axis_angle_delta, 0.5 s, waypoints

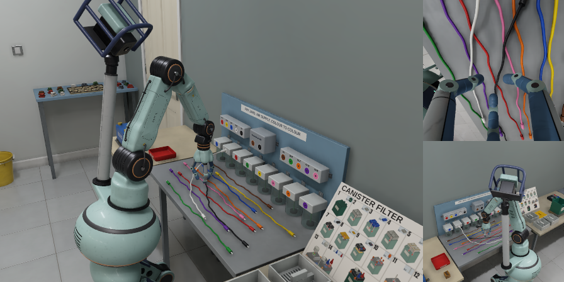R 323 93 78, -2 -2 -100, 68 -74 0, 40, tips 0 -28 147, 24 14 147, -24 14 147. Base. Camera -397 -1257 871, 46 81 -37, 87 -49 0

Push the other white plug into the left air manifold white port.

position: 2.0 8.6 -3.2; rotation: 0.19 -0.13 0.97 4.4; gripper: 4.0; thumb: 0.0 0.0 0.0; index: 0.0 0.0 0.0; middle: 0.0 0.0 0.0
base: 0.0 0.0 0.0
